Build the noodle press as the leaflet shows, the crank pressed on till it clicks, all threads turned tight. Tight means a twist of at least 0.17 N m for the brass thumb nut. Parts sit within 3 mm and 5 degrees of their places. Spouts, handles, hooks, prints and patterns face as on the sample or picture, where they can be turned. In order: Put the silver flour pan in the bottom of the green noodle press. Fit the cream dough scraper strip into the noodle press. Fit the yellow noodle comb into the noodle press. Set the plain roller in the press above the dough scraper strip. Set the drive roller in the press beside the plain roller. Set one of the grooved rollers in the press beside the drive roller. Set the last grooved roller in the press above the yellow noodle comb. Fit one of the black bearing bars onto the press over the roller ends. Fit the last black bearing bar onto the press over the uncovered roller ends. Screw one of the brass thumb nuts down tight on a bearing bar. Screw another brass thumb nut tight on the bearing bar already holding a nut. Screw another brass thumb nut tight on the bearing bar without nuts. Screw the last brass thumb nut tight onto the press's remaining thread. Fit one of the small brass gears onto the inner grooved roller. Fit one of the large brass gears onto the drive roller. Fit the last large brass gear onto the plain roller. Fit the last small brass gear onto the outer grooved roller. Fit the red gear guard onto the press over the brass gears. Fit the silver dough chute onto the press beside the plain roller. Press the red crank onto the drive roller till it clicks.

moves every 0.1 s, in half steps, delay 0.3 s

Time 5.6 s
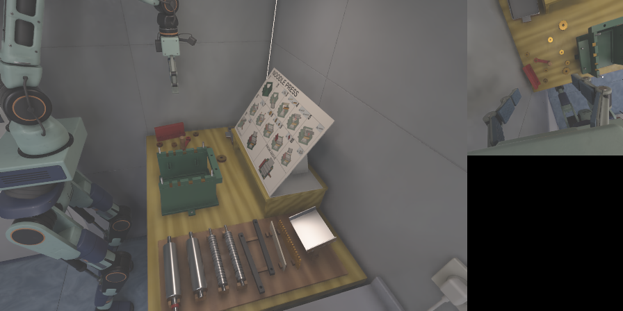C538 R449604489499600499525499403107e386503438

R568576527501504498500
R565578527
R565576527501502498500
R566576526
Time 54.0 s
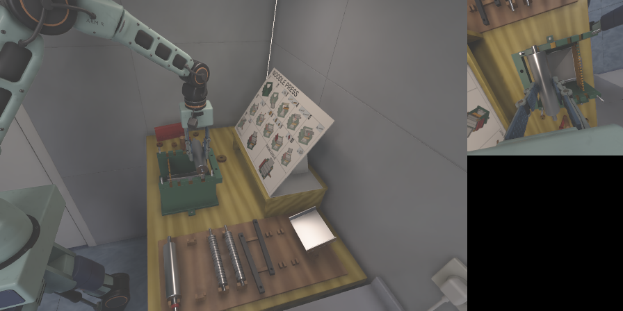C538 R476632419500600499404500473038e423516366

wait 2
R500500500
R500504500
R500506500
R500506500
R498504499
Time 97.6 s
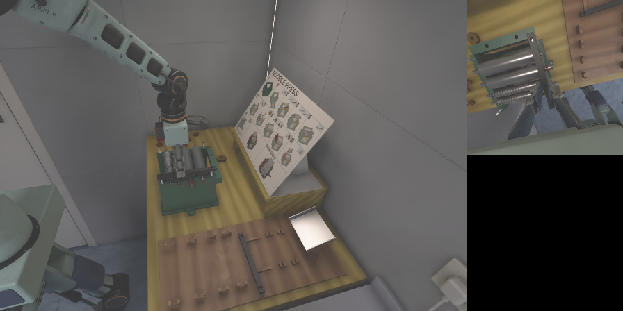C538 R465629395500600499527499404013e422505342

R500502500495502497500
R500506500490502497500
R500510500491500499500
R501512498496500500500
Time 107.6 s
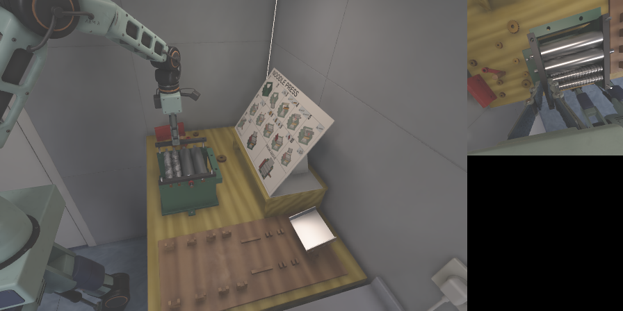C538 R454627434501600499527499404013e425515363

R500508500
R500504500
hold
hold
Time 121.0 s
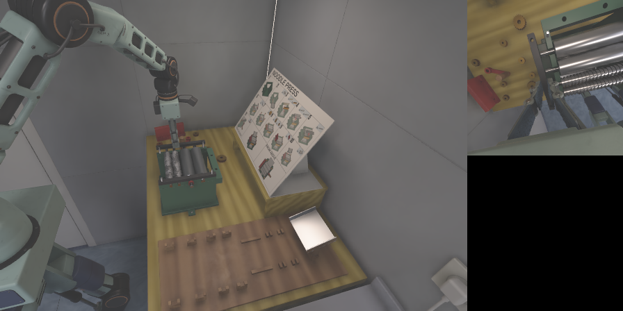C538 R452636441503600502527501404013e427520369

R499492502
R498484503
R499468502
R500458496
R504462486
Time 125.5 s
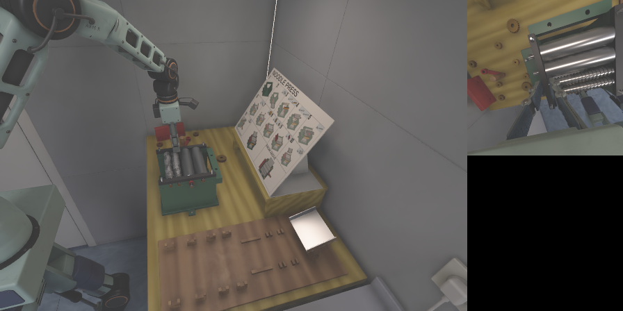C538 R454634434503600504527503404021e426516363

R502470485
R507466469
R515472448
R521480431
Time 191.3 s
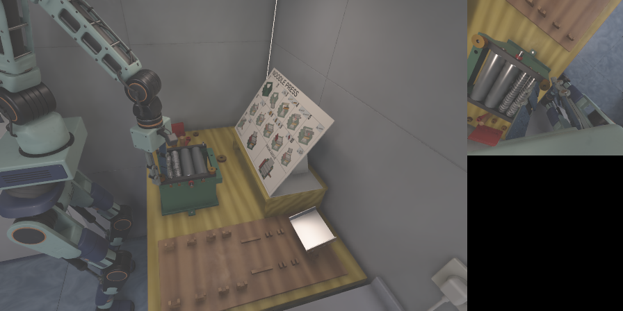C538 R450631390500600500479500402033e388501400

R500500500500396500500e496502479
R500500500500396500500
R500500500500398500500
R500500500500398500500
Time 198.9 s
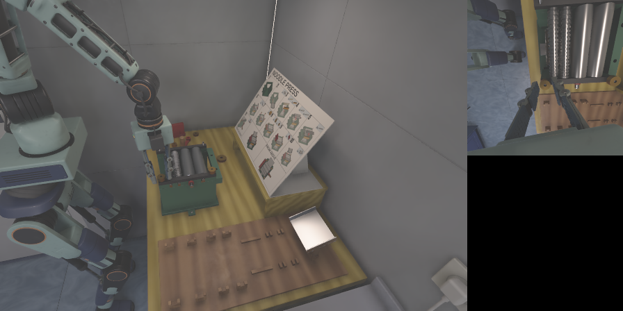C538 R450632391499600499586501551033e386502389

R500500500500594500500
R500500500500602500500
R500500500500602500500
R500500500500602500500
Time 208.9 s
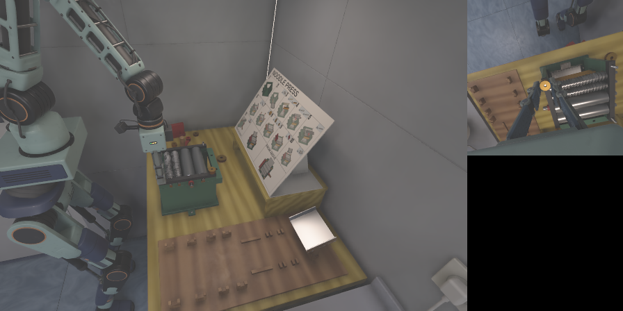C538 R450632391499600500480500598024e391501410

hold
hold
R501500498500500500510
hold
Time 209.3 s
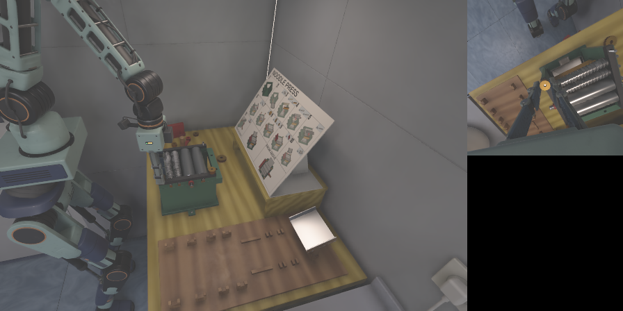C538 R450632391500600500495500600024e391501411

hold
hold
hold
hold
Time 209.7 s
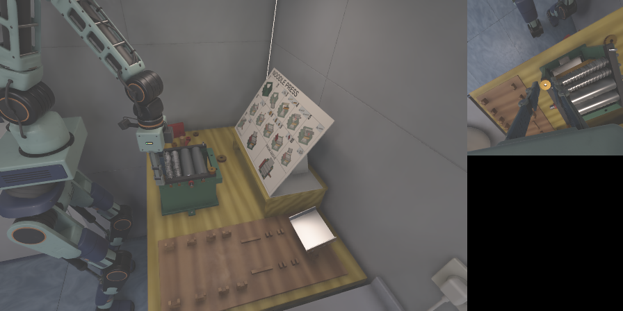C538 R450632391500600500495500600034e391501411

R499488502500498500500
R498474503500496500500
R497468512500488500500
R497468524500476500504
R495474544500458500500
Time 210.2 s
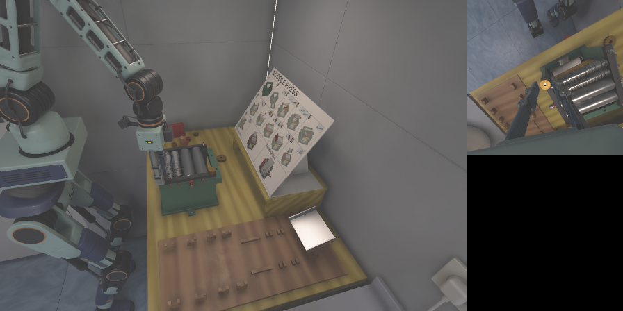C538 R450629391500600500494500600034e388500411

R491482560500442500500
R490486574500430500500
R489484580502424501500
R490482583502420501500
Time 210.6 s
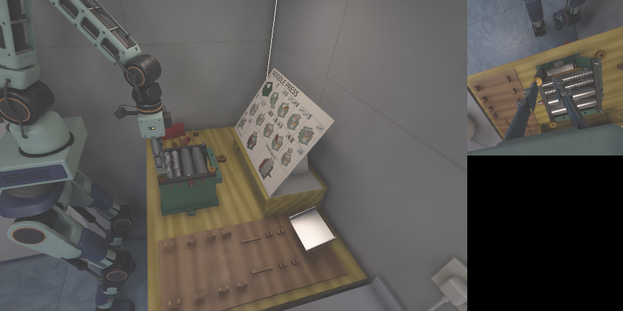C538 R448624400500600499465501594038e382498412

R490484583500420500500
R490488583500420500500
R490492583502420501500
R490500583502420501500
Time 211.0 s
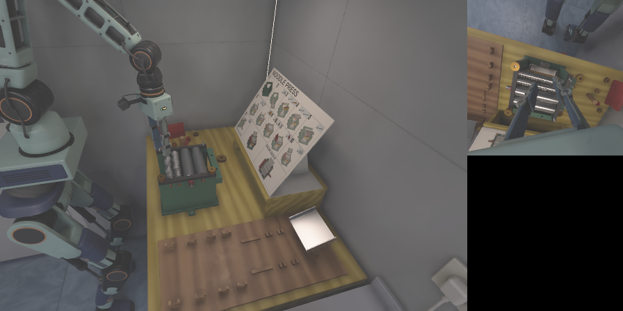C538 R446620417500600499418501558038e377497414

R490510583502420501500
R490522583500422500500
R490534583500420500500
R489548580502422501500
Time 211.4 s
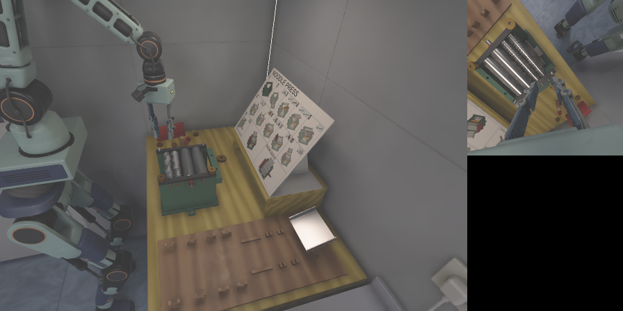C538 R444620435500600499400500501038e377497417

R490558578502424501500
R490566578502424501500e562526526
R491568576503426499500
R492568575503428499500
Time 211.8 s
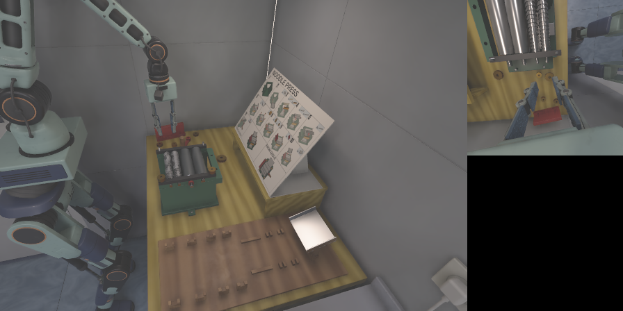C538 R442630453500600499417499444038e386500423

R489570575501428498500
R490570574500428500500
R491566572502430501500
R491556560503440499500
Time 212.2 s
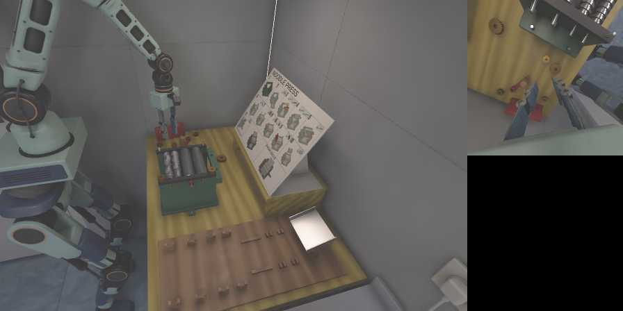C538 R440645469500600499459499409038e400508431

R491544549503454499500
R494530534501468498500
R499518521501480498500
R500508507
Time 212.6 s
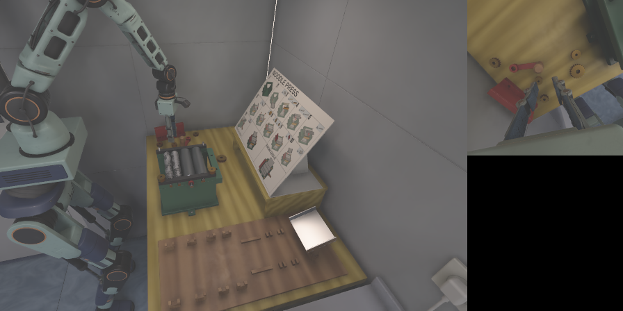C538 R438657483500600499504499400038e410517440

hold
hold
hold
hold
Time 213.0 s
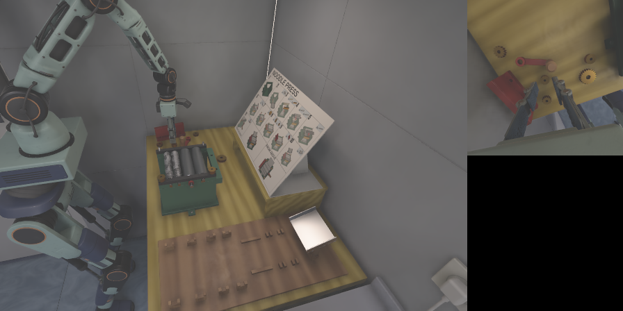C538 R438660485501600499513499401038e411519442

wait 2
R500510500
R500522500
R500530500
R501530503
R502526501
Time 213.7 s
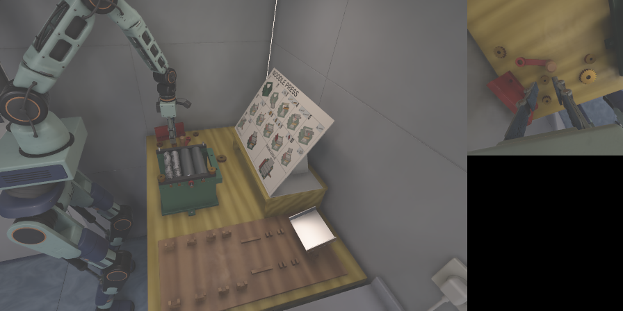C538 R438661485501600499513499401038e412520443

R500520500
R500510500
hold
hold
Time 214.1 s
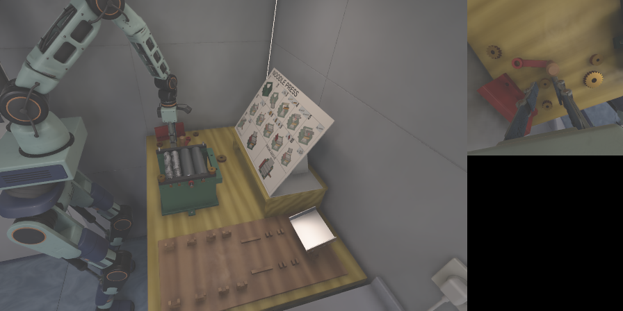C538 R438668485500600499513499401038e415524446

R498500499499498502474
hold
R500500500500500500500
hold
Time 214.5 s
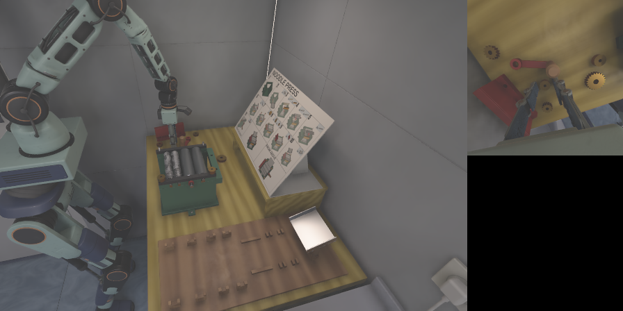C538 R438668485500600499513499401036e415524446

hold
hold
hold
hold
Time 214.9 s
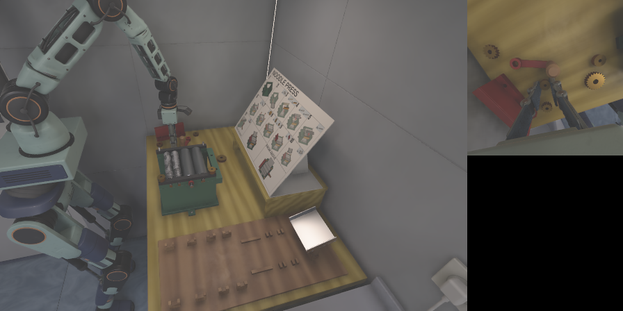C538 R438668485500600499513499401023e415524446

R500488500
R500476500
R500464496500492500500e493480473
R501456487500482500500
R501458472500466500500
R502462459499450502500
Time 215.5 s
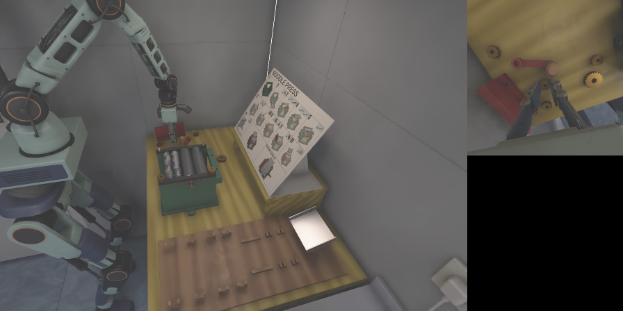C538 R438666485500600499513499401023e414523445

R502462450499434502500
R500460442500424500500
R501458437500422500500
R502458438499422502500
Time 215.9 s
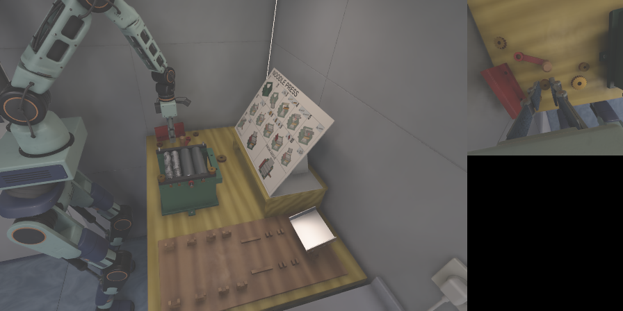C538 R438656478500600499543499410023e411515432

R502458438499420502500
R502458438499420502500
R500458439499422502500
R501458440500422500500e468482434
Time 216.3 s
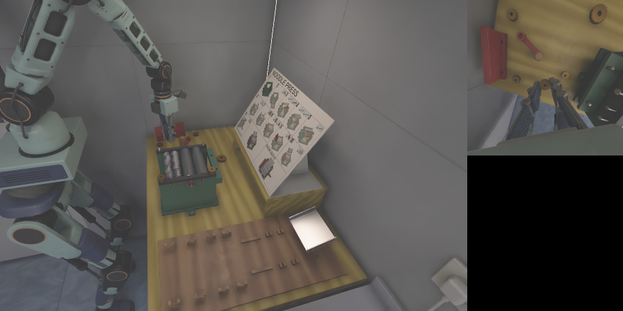C538 R439647465501600499586499449023e407509416

R501458440500422500500e464484436
R501458437499420502500e458486442
R502458438499420502500
R502460438500420500500
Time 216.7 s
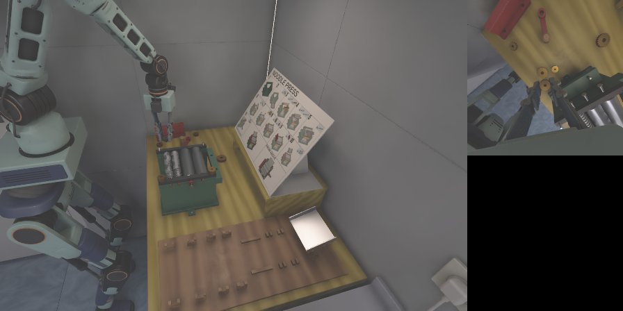C538 R439638452501600499600499506023e399505402

R501462440500426500500
R501464444499430502500
R503476457499444502500
R503492469500458500500
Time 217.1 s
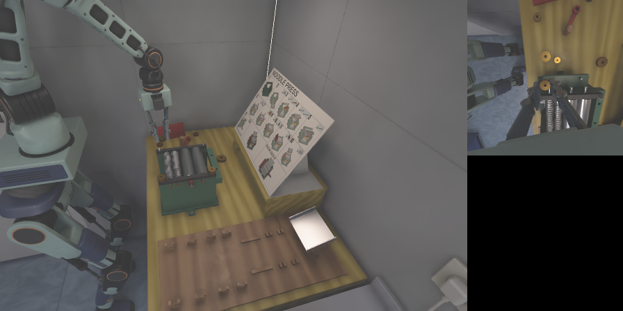C538 R439629438500600499580500561023e388503391

R501508482500474500500
R500516493498488499500
R499514497
hold
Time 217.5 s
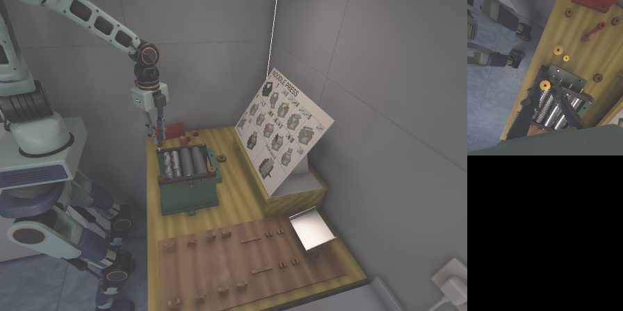C538 R439625430499600499551501586023e386504384

hold
hold
hold
hold
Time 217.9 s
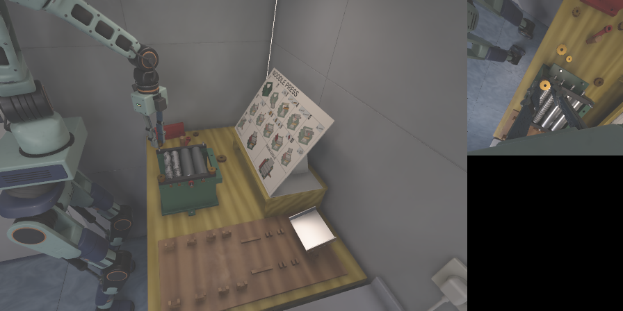C538 R439627429500600498548502587023e386504384

hold
R500504500
R500506500
R500508500
R500508500
R500508500
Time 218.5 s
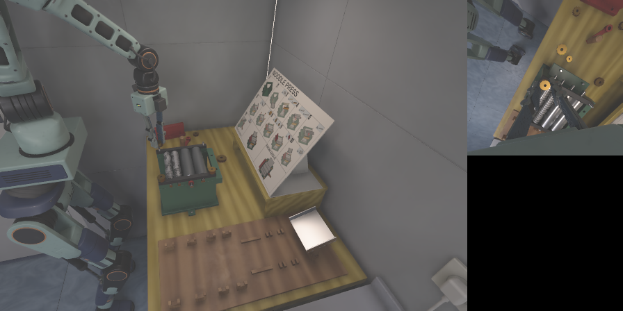C538 R439628429500600498549502587023e387504384

R502508501
hold
hold
hold
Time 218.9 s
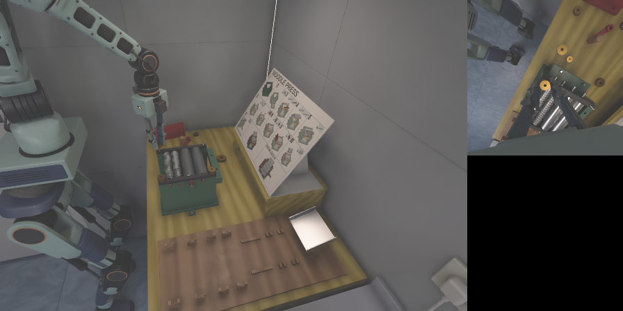C538 R439629429500600498549502587023e388505384

R498502499
R500506500
R500508500
R500508500
R500506500
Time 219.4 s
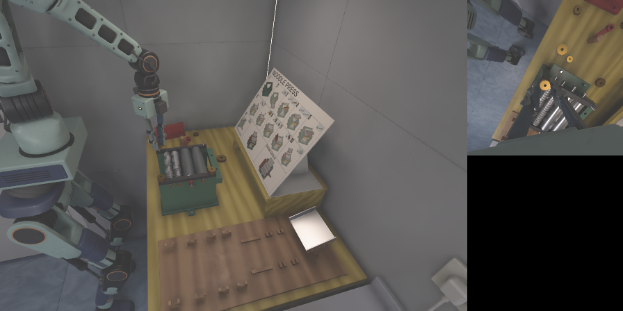C538 R439630429500600498549502587023e389505384

hold
hold
R500502500500522500500
R498502499500548500500
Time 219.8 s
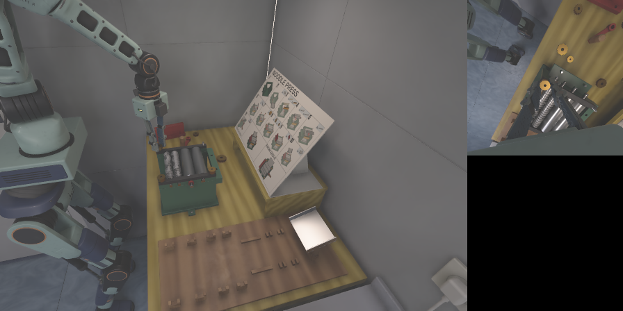C538 R439631429500600498549502587023e390505384

R498502499500576500500
R498502499500598500500
R500502500500608500500
R500502500500608500500e490488536
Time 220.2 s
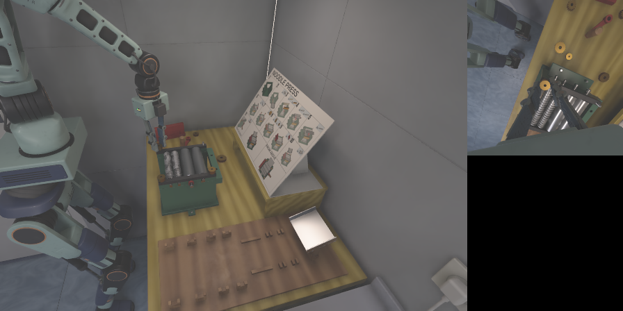C538 R439631429500600499568501574023e388503388

R500502500500606500500
R500502500500606500500
R500502500500608500500
R501502498500608500500
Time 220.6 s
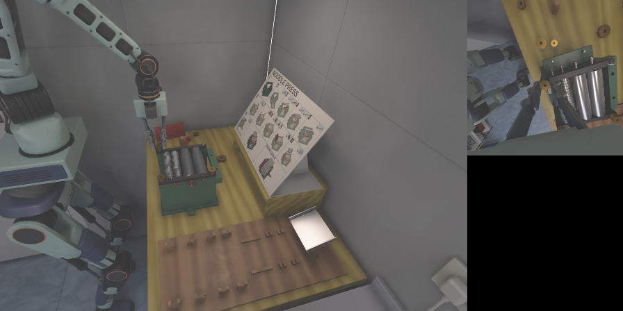C538 R439631429500600499600500504023e385500397

R501502498500608500500
R501502498500608500500
R501502498500608500500e498498511
R501502498500608500500
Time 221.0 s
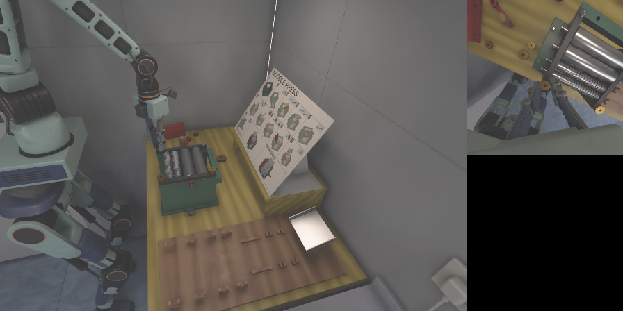C538 R439631429500600499572500430023e383499403

R501502498500606500500
R501502498500606500500
R501502498500608500500
R501502498500608500500
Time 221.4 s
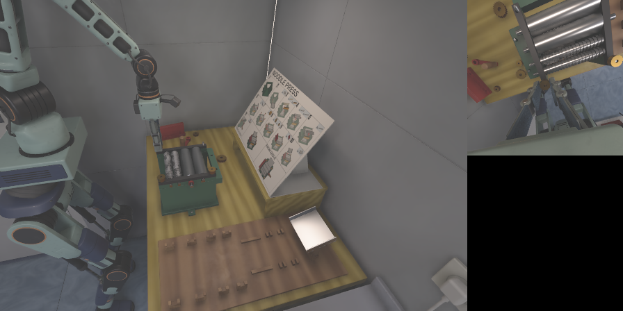C538 R439631429500600499499499400023e382498406

R501502498500608500500
R501502498500606500500
R501502498500608500500
R501502498500606500500e501500503
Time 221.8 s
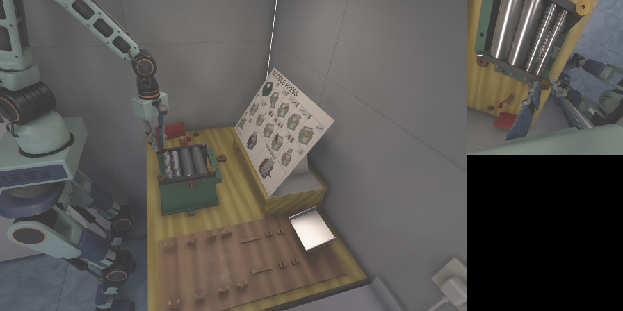C538 R439631430500600499428499431023e382498409

R501502498500606500500
R501502498500606500500
R499502497500608500500
R499502497500604500500
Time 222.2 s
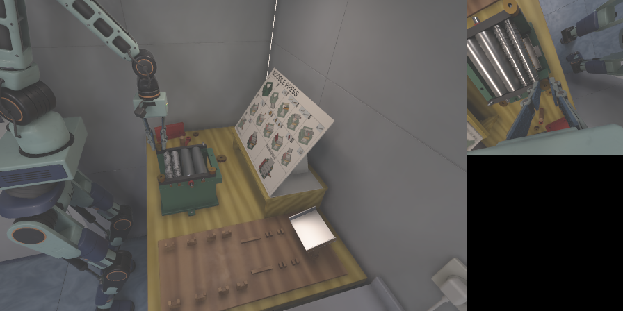C538 R439631430500600499400500495023e382498411

R499502497500586500500
R499502497500562500500
R499502497500532500500
R499502497500510500500
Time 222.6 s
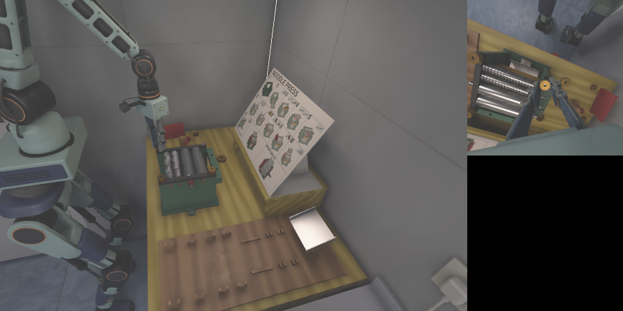C538 R439631430500600500431500573023e381498413

hold
hold
R499502497499478502510
R499502497499452502500
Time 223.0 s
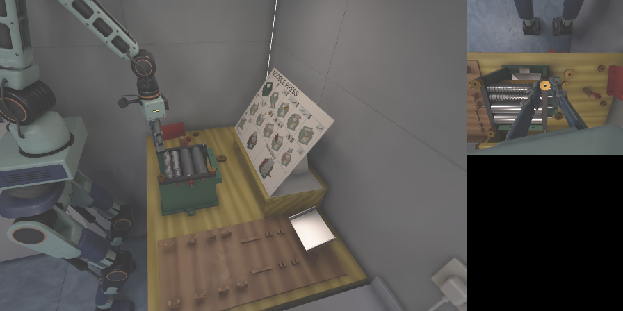C538 R439631430500600500449500586023e381498413

R500502500500424500500
R502500501501404498500
R500500500500396500500e501502487
R500500500500396500500
